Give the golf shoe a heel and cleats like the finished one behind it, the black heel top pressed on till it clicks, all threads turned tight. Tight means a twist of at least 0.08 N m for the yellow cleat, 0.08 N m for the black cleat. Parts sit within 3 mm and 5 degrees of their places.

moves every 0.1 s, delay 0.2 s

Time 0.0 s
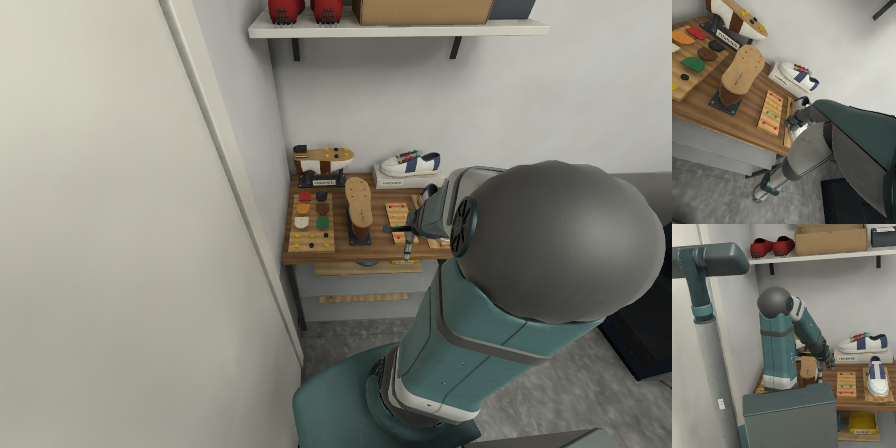C547 R552640369499600500527500596096t515488623i521606624m504606625e532527279 E481548

hold
Rm500498500
Ri498500500m500481499
Ri496500500m500456485
Ri495500500m501444462
Ri496500500m502456456
Rm502480467
Rm501495485
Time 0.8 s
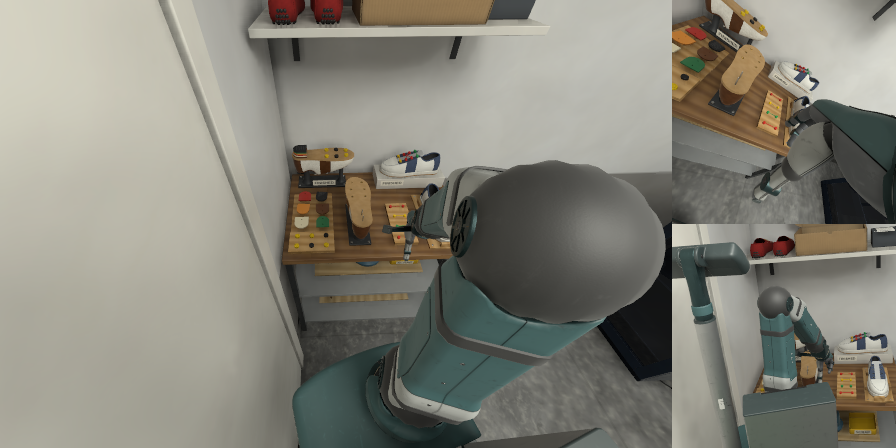C547 R552640369499600500527500596074t515488623i517605624m505549593e532527279 E481548

Rm501498493
Rm500500495
Rm500500496 B500500499
B500500497
B500500493
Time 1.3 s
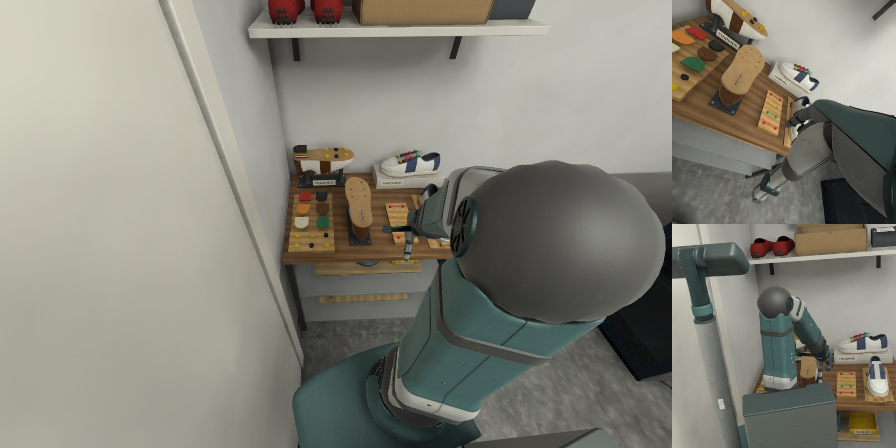C547 R552640369499600500527500596072t515488623i516605624m506544575e532527279 E481548

B500500490
B500500487
B500500486
B500500484
B500500484
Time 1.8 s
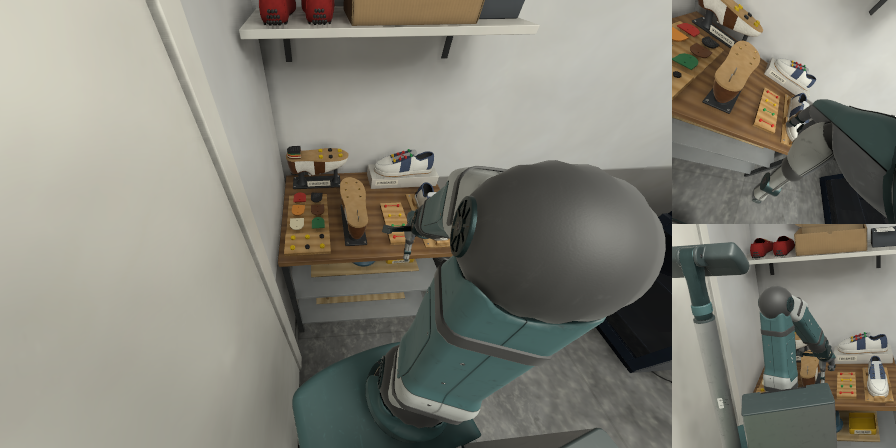C547 R552640369499600500527500596072t515488623i516605624m506544574e532527279 E481548

B500500483
B500500484
B500500486
B500500488
B500500490
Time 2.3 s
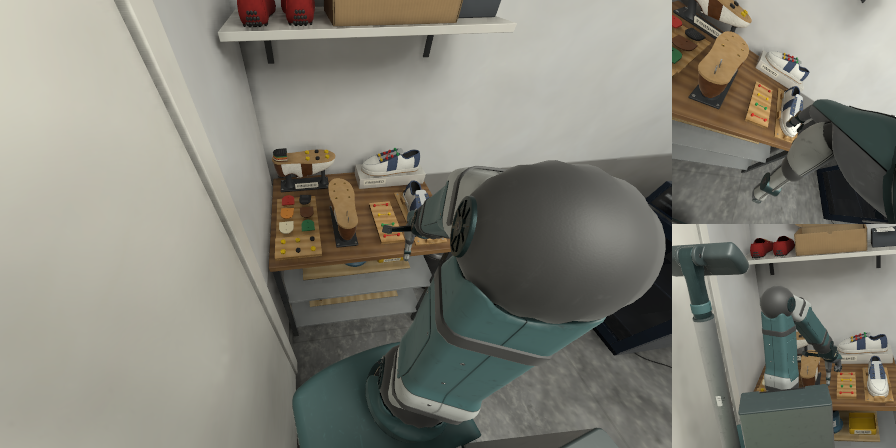C547 R552640369499600500527500596072t515488623i516605624m506544574e532527279 E481548

B500500493
hold
hold
hold
hold
